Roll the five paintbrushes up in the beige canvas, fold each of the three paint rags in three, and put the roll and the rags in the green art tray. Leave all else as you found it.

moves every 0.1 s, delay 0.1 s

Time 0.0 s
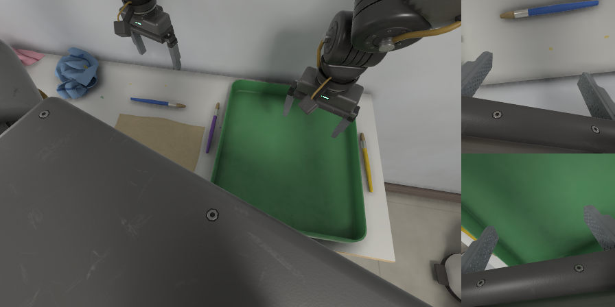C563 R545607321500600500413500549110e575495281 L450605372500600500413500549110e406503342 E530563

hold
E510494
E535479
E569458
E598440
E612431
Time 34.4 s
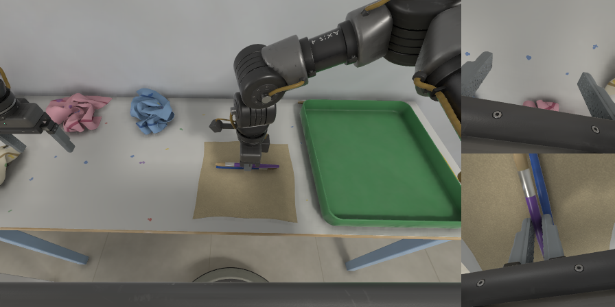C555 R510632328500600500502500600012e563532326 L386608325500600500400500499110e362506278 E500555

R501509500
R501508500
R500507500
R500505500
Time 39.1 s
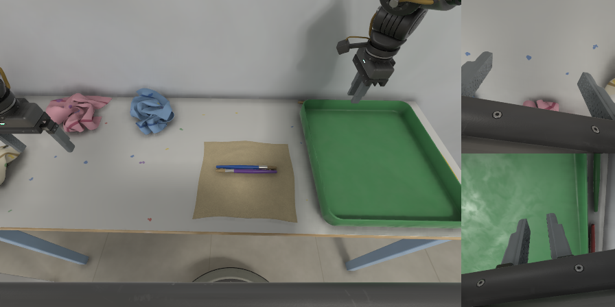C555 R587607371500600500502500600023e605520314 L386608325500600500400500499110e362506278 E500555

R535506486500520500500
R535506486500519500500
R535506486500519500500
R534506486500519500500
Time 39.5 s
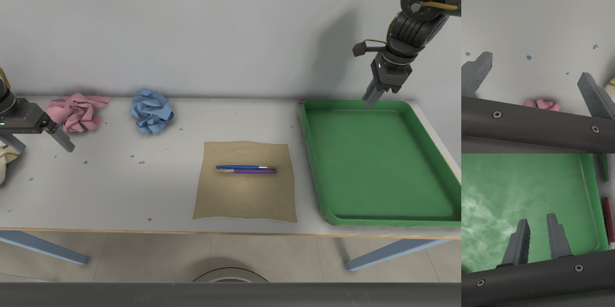C555 R600609367500600500527500596023e615522308 L386608325500600500400500499110e362506278 E500555

R534506486500519500500
R534506486500519500500
R534505486500519500500
R534505486500520500500
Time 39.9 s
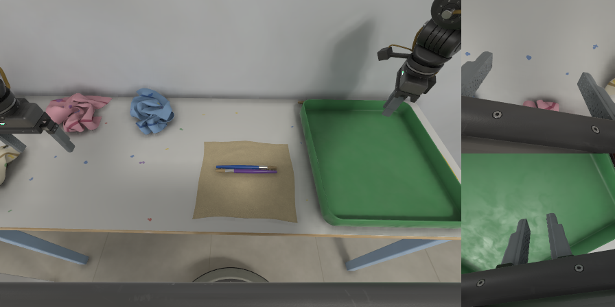C555 R613612361500600500550500586023e624525302 L386608325500600500400500499110e362506278 E500555

R534505486500520499500
R535506487500519499500
R535506487500519500500
R535506486500519500500
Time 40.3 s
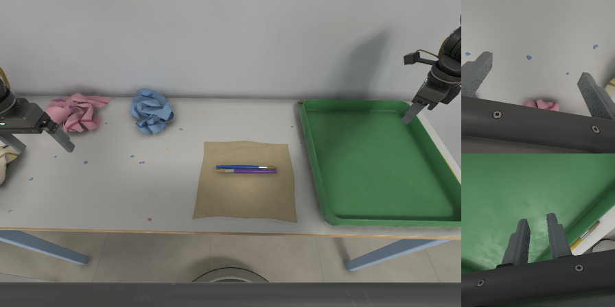C555 R625613357500600500569500572023e630527298 L386608325500600500400500499110e362506278 E500555

R534505486500519500500
R534505486500519500500
R534505487500519500500
R534506487500519499500
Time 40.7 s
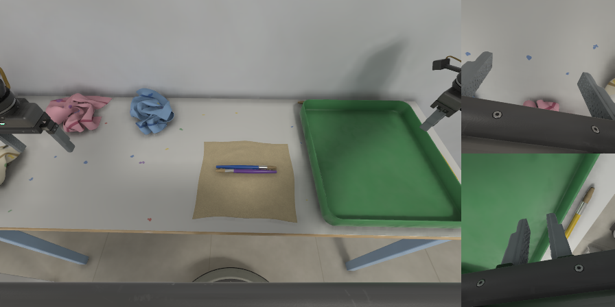C555 R640616351500600500587500549023e637531291 L386608325500600500400500499110e362506278 E500555

R534506486500519499500
R533507486500519500503
R526512489500518500500
R517518492500517500500
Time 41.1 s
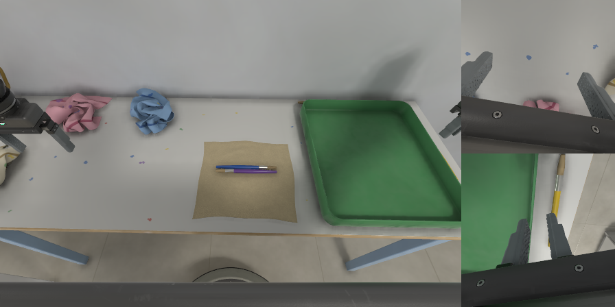C555 R653619346500600500597500525023e640534288 L386608325500600500400500499110e362506278 E500555

R511522494500517499500
R509521494500516500500
R507513496500511500500
hold
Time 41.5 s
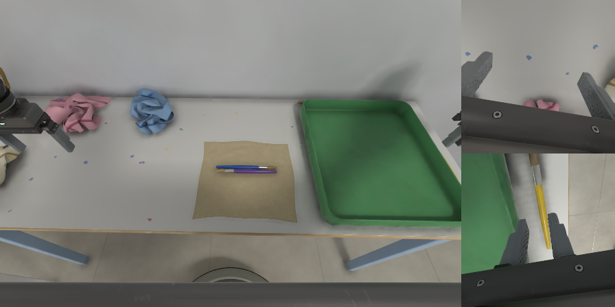C555 R658627343500600500600500504026e641539287 L386608325500600500400500499110e362506278 E500555

R500500500
hold
hold
R500509500
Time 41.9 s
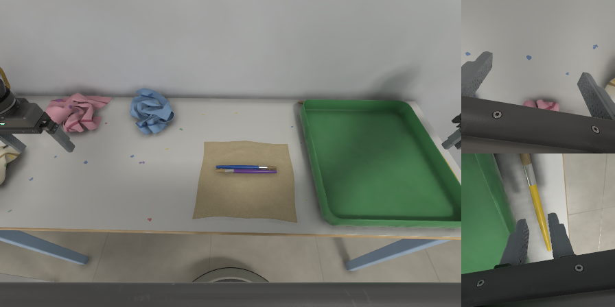C555 R658627343500600500600500501026e641539287 L386608325500600500400500499110e362506278 E500555

R500518500
R500524500e498509504
R500522501
R500517500
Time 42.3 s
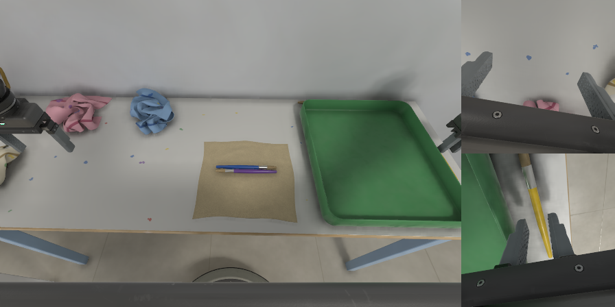C555 R658633343500600500600500501026e641542288 L386608325500600500400500499110e362506278 E500555

R499511500
R499507500
R500506500e501508500
hold
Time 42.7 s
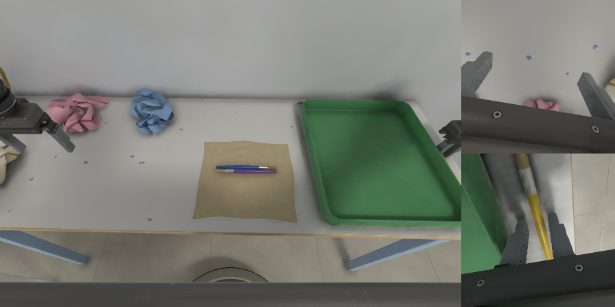C555 R658639343500600500600500502026e640545289 L386608325500600500400500499110e362506278 E500555

hold
hold
hold
R500500500500500500497
hold
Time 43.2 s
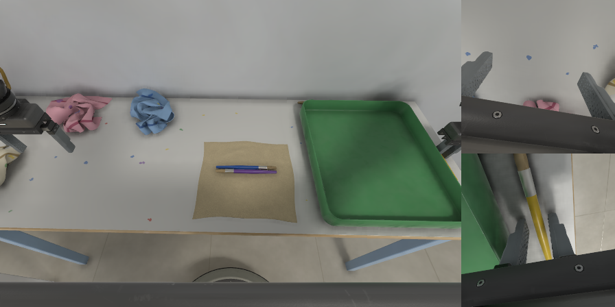C555 R658639343500600500600500502026e641546289 L386609325500600500400500499110e362507278 E500555

R500500500500500500497
hold
R499500500500500500497
hold
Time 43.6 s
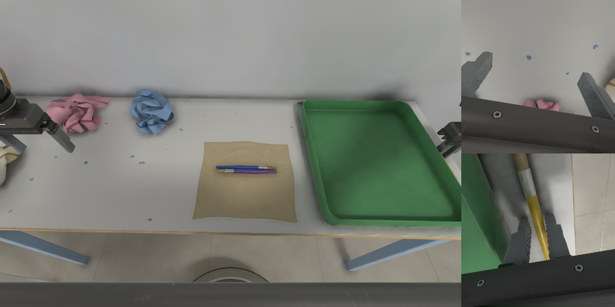C555 R658639343500600500600500501017e641547289 L386609325500600500400500499110e362507278 E500555

R500500500500500500497
hold
R500500499500500500497
hold
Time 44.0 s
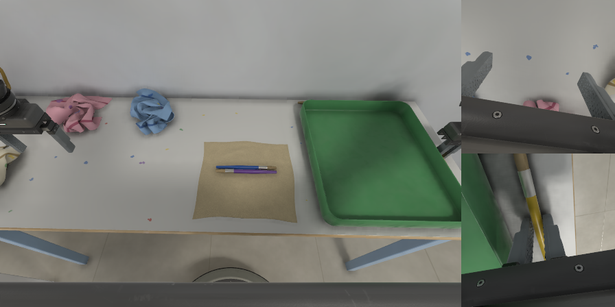C555 R658640343500600500600500501012e641547289 L386609325500600500400500499110e362507278 E500555

R500500500500500500497
hold
hold
hold
hold
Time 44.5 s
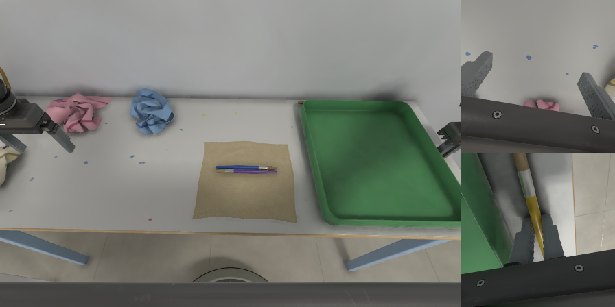C555 R658640343500600500600500501012e641547289 L386609325500600500400500499110e362507278 E500555

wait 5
R499484500
R499469499
R498459500
R495462498500501500500
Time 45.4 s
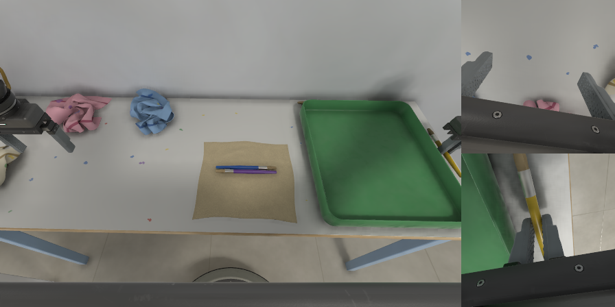C555 R658630343500600500600500501012e642542287 L386609325500600500400500499110e362507278 E500555

R478474498500507500500
R461489495499513500500
R449497494499516500500e504492492
R445499493500517500500e501493497
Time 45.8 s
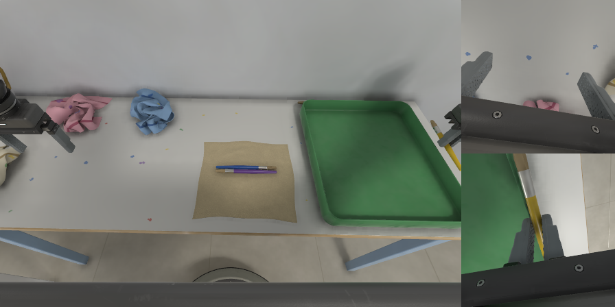C555 R645623341500600500599500488012e644538283 L386609325500600500400500499110e362507278 E500555

R444499494500517500500e499493500
R445499494500517501500e496494505
R446499495500517501500e493493509
R445499494500518501500e491495512
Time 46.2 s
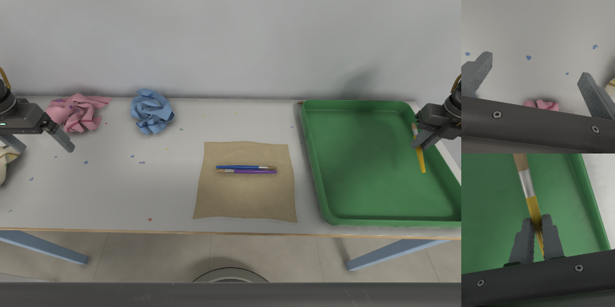C555 R624623339500600500594500465012e642535285 L386609325500600500400500499110e362507278 E500555

R445500493499518500500
R445499493500517501500e485493518
R445499493500517501500e482491521
R447499494500517501500e480491522
